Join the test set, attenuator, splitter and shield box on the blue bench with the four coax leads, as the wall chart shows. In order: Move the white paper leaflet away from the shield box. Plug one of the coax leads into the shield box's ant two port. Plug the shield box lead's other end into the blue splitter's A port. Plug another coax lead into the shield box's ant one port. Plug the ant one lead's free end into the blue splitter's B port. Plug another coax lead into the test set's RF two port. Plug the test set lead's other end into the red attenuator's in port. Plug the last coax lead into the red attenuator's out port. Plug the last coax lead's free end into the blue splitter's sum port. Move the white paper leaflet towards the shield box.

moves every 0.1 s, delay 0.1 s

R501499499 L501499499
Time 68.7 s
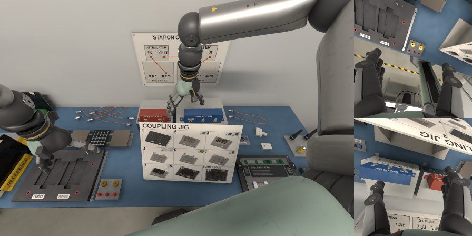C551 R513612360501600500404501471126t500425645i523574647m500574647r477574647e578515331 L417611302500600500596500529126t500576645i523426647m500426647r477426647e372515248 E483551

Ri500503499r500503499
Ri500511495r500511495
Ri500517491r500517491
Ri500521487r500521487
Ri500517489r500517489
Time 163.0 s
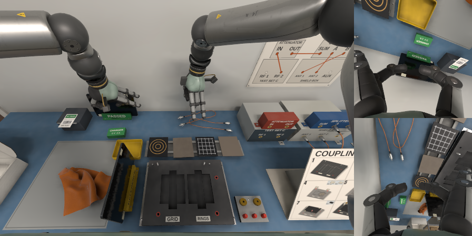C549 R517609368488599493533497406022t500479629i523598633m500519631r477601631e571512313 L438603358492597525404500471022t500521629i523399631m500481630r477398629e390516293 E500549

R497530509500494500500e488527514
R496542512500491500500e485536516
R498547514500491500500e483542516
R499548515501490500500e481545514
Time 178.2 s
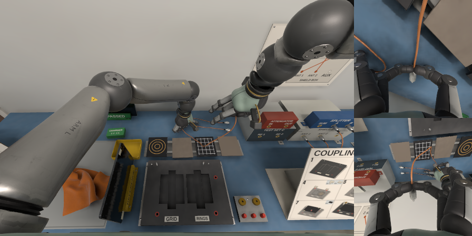C549 R553592334500596526400501499000t500490629i523577645m500506631r477577645e618506285 L510657372494599513421503439000t500510627i523405636m500494630r477410639e460552322 E500549

L499444498500503501500t500484490i500507504m500525481r500503502e497462498
L499441498500505501500t500487492i500507504m500521485r500503502
L498442498500507501500i500506504r500502501
L492443496501509502500t500490494i500507504m500517489e492457492
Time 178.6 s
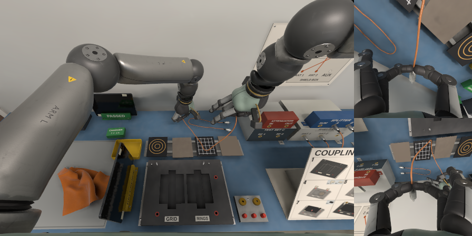C549 R553592334500596526400501499000t500490629i523577645m500506631r477577645e618506285 L510636372494599514418503443000t500510628i523413641m500494630r477413641e458538321 E500549

R496498501 L485445492502511502500t500491495i500504502m500514491r500498499e484454490
R487494510 L475450487502513501500t500493496i500498499m500511493r500495496e471459490
R476489521 L467457483501513501500i500497498m500512493r500493495
R470486528 L460462482502514501500t500492495i500497498m500513492r500493495e458464483
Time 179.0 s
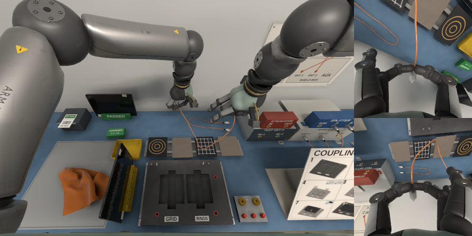C549 R551591337500596526400500499000t500490629i523577645m500506631r477577645e615505287 L504613369494598517410502457000t500510629i523417643m500494631r477415642e448520318 E500549

R469486530500500500500 L456466479502514501500i500495497m500513491r500492495e455464478
R474487524 L454467477502514502500t500491495i500497498m500514491e452470476
R481490517 L456469476502514502500t500491494i500497498m500515490r500493495e452478475
R490494508 L460471478502513501500t500490494i500496497r500495496e455484474
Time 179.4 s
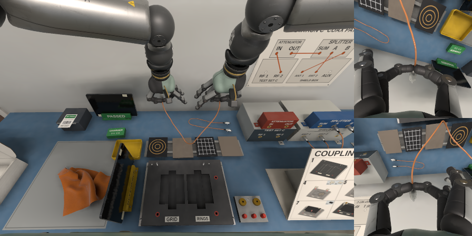C549 R539586349500597526400501499000t500490629i523577645m500506631r477577645e601501295 L484596360497597523402501480000t500510629i523412640m500494631r477410639e423503305 E500549

R497498502 L463473481501512501500i500498498m500516489
L470478484501510501500t500489493m500517488
L478484488501507501500i500501501m500518488
L488491494500504501500t500488492i500501501m500518487
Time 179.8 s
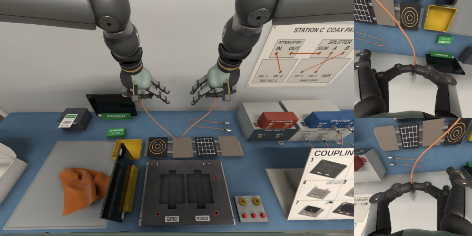C549 R537585351500597526400501499000t500490629i523577645m500506631r477577645e600501296 L470586353500597526400501497000t500510629i523410639m500494631r477409639e407499295 E500549

L496496498i500504503m500519486r500497498
Lt500489493m500517488r500499499
Li500504502r500501500
Li500503502r500502501
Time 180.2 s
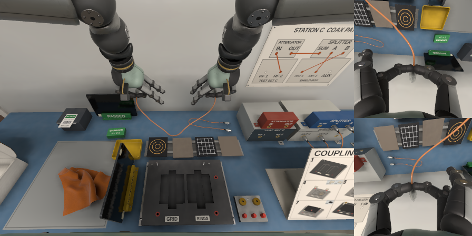C549 R537585351500597526400500499000t500490629i523577645m500506631r477577645e600501296 L467584352500597525400500499000t500510629i523413641m500494631r477409638e406499294 E500549

Li500503502r500505503
R500498498 Li500504502r500507504
Li500502501
hold
